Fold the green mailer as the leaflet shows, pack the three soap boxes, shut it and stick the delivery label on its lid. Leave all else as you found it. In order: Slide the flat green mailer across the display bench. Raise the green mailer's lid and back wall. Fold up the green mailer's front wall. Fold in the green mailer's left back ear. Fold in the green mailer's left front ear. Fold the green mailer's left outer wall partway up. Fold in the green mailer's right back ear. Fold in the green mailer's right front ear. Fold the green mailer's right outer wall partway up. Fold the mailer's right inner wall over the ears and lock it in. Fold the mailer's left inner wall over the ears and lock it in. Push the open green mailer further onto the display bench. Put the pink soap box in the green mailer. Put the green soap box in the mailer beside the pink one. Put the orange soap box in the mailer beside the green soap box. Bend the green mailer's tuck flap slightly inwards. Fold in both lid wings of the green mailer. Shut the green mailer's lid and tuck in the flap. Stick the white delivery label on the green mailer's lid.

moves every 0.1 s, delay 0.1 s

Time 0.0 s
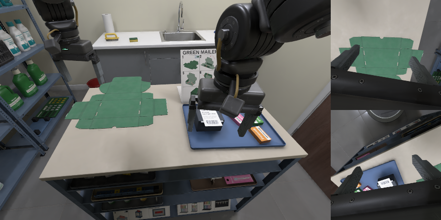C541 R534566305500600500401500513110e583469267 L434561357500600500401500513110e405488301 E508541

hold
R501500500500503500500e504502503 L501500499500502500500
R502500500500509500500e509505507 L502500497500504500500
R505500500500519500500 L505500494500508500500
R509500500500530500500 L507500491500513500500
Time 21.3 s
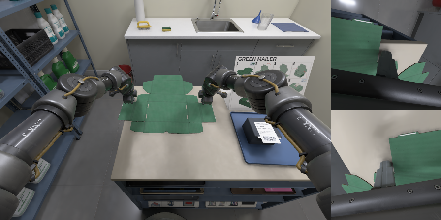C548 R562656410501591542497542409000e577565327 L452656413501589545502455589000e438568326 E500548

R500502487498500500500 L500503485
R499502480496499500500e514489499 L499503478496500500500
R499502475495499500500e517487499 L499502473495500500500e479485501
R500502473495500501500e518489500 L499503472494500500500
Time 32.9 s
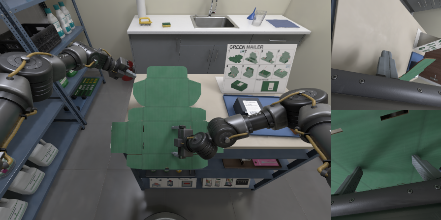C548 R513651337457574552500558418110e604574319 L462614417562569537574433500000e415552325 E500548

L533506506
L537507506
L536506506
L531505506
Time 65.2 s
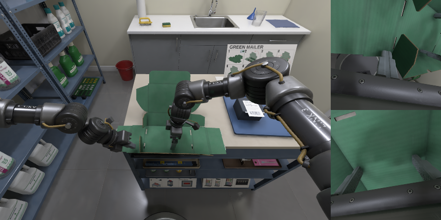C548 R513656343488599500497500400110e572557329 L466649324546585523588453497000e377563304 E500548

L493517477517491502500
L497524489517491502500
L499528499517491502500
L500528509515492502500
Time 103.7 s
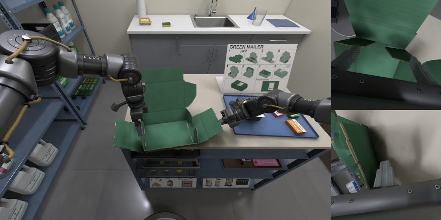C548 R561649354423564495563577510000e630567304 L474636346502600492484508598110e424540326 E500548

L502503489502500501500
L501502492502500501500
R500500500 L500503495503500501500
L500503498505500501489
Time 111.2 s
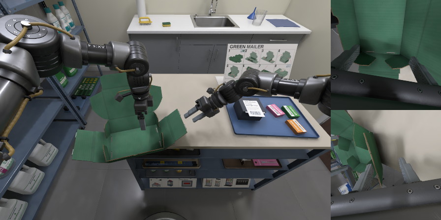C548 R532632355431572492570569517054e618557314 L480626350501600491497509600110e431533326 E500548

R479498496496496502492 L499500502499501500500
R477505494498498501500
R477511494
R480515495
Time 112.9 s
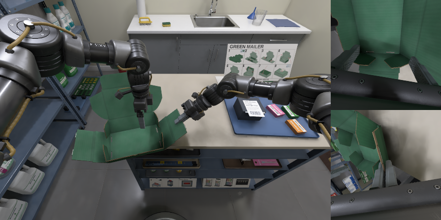C548 R516637352429568482566573517002e606563320 L480626351500599489500511599110e432533326 E500548

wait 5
R501499499
R501498498
hold
hold
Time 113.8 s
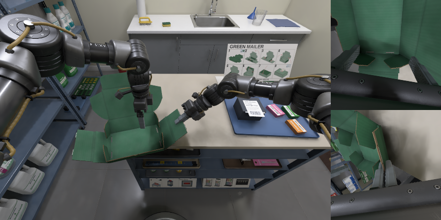C548 R517636351429568482566573517002e606563319 L480626351500599489500511599110e432533326 E500548

hold
R503500499500500500506
R507500499500501500500
R514500498500502500500
R519500497500503500500e517496492
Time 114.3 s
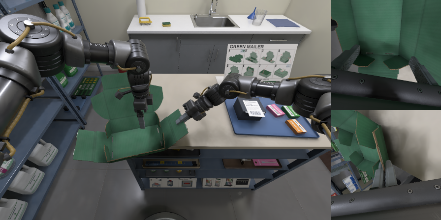C548 R518636351429568483566573516002e607563319 L480626351501599489500511599110e432533326 E500548

R525500497500504500500
R528499496500504500500
R530500496500504500500
R530500496500504500500
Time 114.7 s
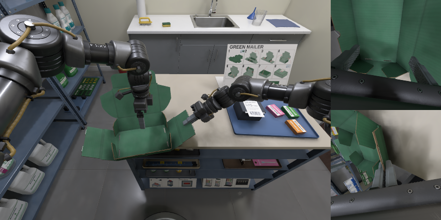C548 R529637349428568487567573513003e618562314 L480626351500599489500511599110e432533326 E500548

R531500496500505500500
R530500495500505500500
R531500496500505500500
R530500496500504500500
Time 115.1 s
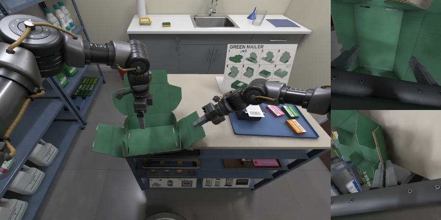C548 R541637348428568491568573508003e627561307 L480626351500599489500511599110e432533326 E500548

R530500496500504500500
R530500496500505500500
R530499496500505500500
R530499496500505500500
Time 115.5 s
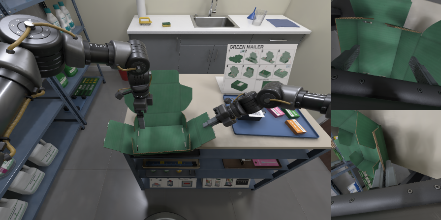C548 R551637347427568495568573505003e633561302 L480626351501599489500511599110e432533326 E500548

R527500496500504500500
R523500496500504500500
R517500497
R511499498500502500500
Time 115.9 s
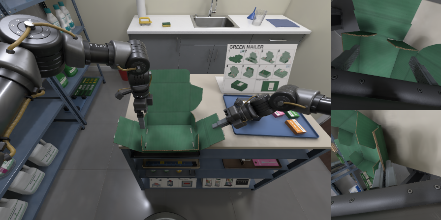C548 R562637345427568500568573501003e641560294 L480626351500599489500511599110e432533326 E500548

R505500500
hold
R500500500
hold
hold
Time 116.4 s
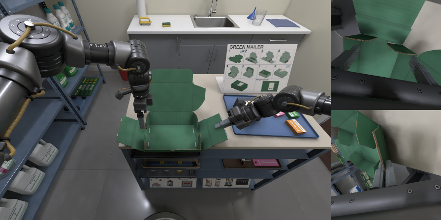C548 R563637345427568500568573500003e641560293 L480626351500599489500511599110e432533326 E500548

R500499500500500500528 L499502502
R501499500 L499506504
R503497500 L500512506
R507494500e503493498 L501517507
R513489500e505488496 L501519505
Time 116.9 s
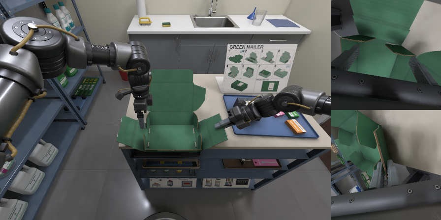C548 R564636345427568500568573500024e642559293 L479629353500599489500511599110e434536327 E500548

R519486500e508489493 L500518503
R524485499e509489488 L499515500
R526488498500500500490 L499510499
R524495499 L500504498
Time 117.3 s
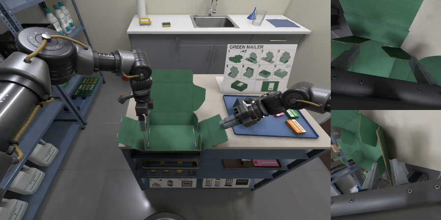C548 R570632345427568500568573500031e644556290 L479635354500599489500511599110e435540327 E500548

R519506499500499500469 L500502495
R508517499500500501500 L500501490
R497525498 L500500487
R484530498501502502500 L500501484501500500500
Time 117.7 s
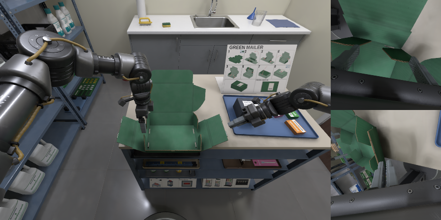C548 R577634345427568500568573500000e646556288 L479637352500599490500510599110e434541327 E500548

R476531497502503502500 L500502484501500500500
R473527496503503503500 L500503485502500500500
R476519496503503503500 L500503487502500500500
R483510497 L500502490502500500500
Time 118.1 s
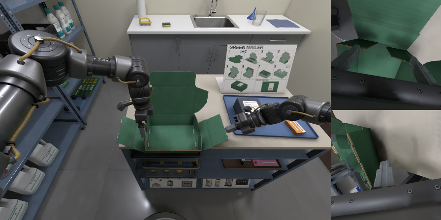C548 R569646343424565504565576500000e643566290 L480638346500600493500507600110e430541327 E500548

R489504498501502501500 L499502493502500500500
R494500499501501501500 L499502496504500500500
L499503498505500500487
L500504499504500500500
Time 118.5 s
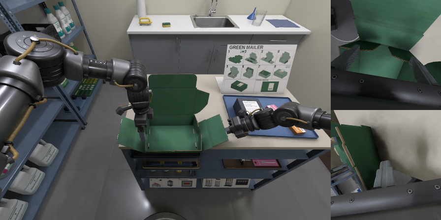C548 R565648343424564506564577500000e643568289 L480638344500600496500504600110e428541327 E500548

L500505499502500500475
L500507500
L501506501500500500480
L502507501
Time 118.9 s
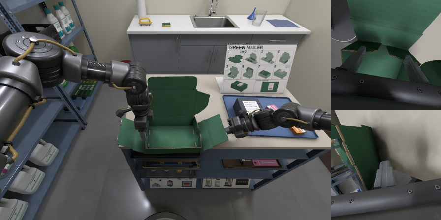C548 R565648343423564507564577500000e643568289 L480639343501600500500500600084e428541327 E500548

L503506500500500500488
L504508500
L505508501
L505509500
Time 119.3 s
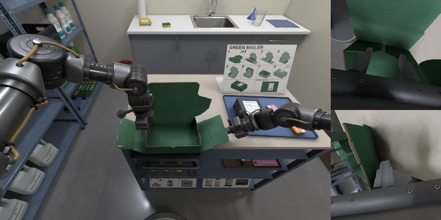C548 R565648343423564507564577500000e643568290 L481640344501600500500500600058e429543327 E500548

L505510500500500500505
L505511500
L506511500500500500512
L505512500500500501500
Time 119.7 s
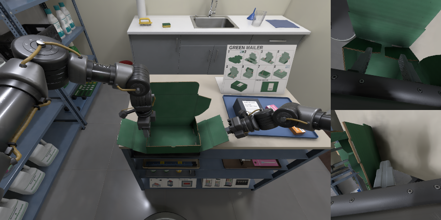C548 R565648343423564507564577500000e643568290 L483640345501600501500499600065e431543328 E500548

L504513500500500501500
hold
hold
hold
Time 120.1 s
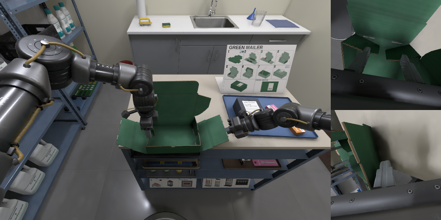C548 R565648343423564507564577500000e643568290 L485640345501600503500497600067e432543328 E500548

hold
hold
R499501503
hold
hold
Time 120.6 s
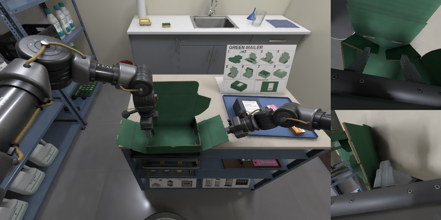C548 R565648343423564507564577500000e643568290 L485641345501600503500497600067e432543328 E500548

hold
R498498501
R496495501500499500510
R493491502
R489488501500499500523
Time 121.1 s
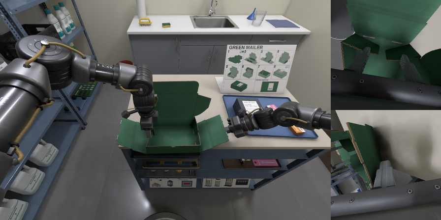C548 R563646343423564506564577501005e643567290 L485641345501600503500497600067e432543328 E500548

R487487501
R487487501501500499509
R489490501
R492493501
